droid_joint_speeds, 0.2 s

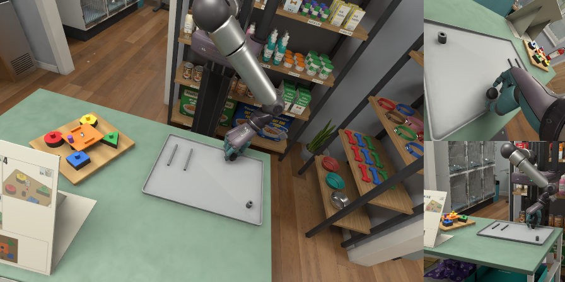R joints -8 78 51 100 73 -80 -31, 447 262 27, 0 1 -100, 80 -60 0, 26, tips 15 18 124, 15 75 125, 7 44 74, -10 40 66, -22 39 60. Torso joints 830. Base. Camera 997 253 633, -69 -11 -72, -36 91 21

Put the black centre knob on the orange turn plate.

[0.00, 0.00, 0.00, 0.00, 0.00, 0.00, 0.00, 0.81, 0.000, 0.013, 0.000, 0.000, -0.015, 0.000, 0.000, 0.000, 0.000, 0.000, 0.000, 0.000, 0.000, 0.000, 0.000, 0.000, 0.000, 0.000, 0.00]
